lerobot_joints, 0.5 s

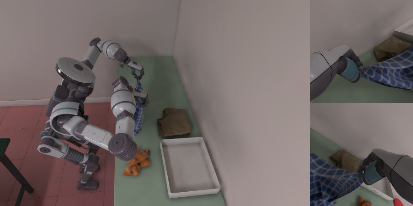R joints 144 45 -81 138 74 -97 90, 557 -65 348, 12 0 -99, 99 0 12, 0, tips 21 53 151, 30 67 153, 6 66 153. L joints 151 78 -90 139 77 -83 62, 558 279 331, 10 -1 -99, -99 0 -10, 0, tips 21 -51 151, 29 -67 154, 6 -65 152. Torso joints 349. Base. Camera 450 -1121 1371, 14 71 -69, 99 -13 6
{"right_j1.pos": 144.4, "right_j2.pos": 45.1, "right_j3.pos": -80.6, "right_j4.pos": 137.6, "right_j5.pos": 74.4, "right_j6.pos": -97.0, "right_j7.pos": 90.1, "right_grip.pos": 0, "right_thumb_x.pos": 20.6, "right_thumb_y.pos": 52.6, "right_thumb_z.pos": 151.0, "right_index_x.pos": 30.4, "right_index_y.pos": 67.3, "right_index_z.pos": 153.3, "right_middle_x.pos": 5.6, "right_middle_y.pos": 66.3, "right_middle_z.pos": 152.9, "left_j1.pos": 151.0, "left_j2.pos": 78.1, "left_j3.pos": -90.1, "left_j4.pos": 139.5, "left_j5.pos": 77.1, "left_j6.pos": -82.5, "left_j7.pos": 62.3, "left_grip.pos": 0, "left_thumb_x.pos": 20.8, "left_thumb_y.pos": -51.4, "left_thumb_z.pos": 150.7, "left_index_x.pos": 28.7, "left_index_y.pos": -67.1, "left_index_z.pos": 153.5, "left_middle_x.pos": 5.7, "left_middle_y.pos": -65.5, "left_middle_z.pos": 152.3, "t1.pos": 348.8, "forward.pos": 0.0, "left.pos": 0.0, "turn_left.pos": 0.0}

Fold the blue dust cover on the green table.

{"right_j1.pos": 150.4, "right_j2.pos": 44.3, "right_j3.pos": -76.5, "right_j4.pos": 134.3, "right_j5.pos": 77.8, "right_j6.pos": -99.1, "right_j7.pos": 87.0, "right_grip.pos": 0, "right_thumb_x.pos": 23.8, "right_thumb_y.pos": 69.6, "right_thumb_z.pos": 144.1, "right_index_x.pos": 29.4, "right_index_y.pos": 54.8, "right_index_z.pos": 148.3, "right_middle_x.pos": 6.2, "right_middle_y.pos": 62.3, "right_middle_z.pos": 151.0, "left_j1.pos": 149.2, "left_j2.pos": 76.2, "left_j3.pos": -77.2, "left_j4.pos": 136.5, "left_j5.pos": 80.2, "left_j6.pos": -87.4, "left_j7.pos": 59.9, "left_grip.pos": 0, "left_thumb_x.pos": 24.0, "left_thumb_y.pos": -68.1, "left_thumb_z.pos": 143.9, "left_index_x.pos": 29.1, "left_index_y.pos": -53.9, "left_index_z.pos": 148.3, "left_middle_x.pos": 6.1, "left_middle_y.pos": -61.9, "left_middle_z.pos": 150.5, "t1.pos": 349.4, "forward.pos": 0.0, "left.pos": 0.0, "turn_left.pos": 0.0}
